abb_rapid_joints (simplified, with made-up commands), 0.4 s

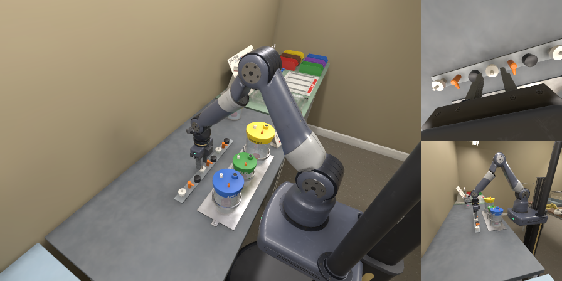R joints 6 47 91 0 42 -6, 510 -43 915, 1 0 -100, 1 -100 0, 40. Torso joints 582. Base. Camera 114 561 1636, 39 -67 -63, -86 -52 2
MoveAbsJ [5.7,47.1,90.5,0.4,42.1,-6.4], v10, fine, tool0;
g_MoveTo 40.1;
Set_torso [582.2];
Set_base [0.0,0.0,0.0];

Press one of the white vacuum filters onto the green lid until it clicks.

MoveAbsJ [5.6,51.3,90.8,-0.1,37.3,-5.8], v100, fine, tool0;
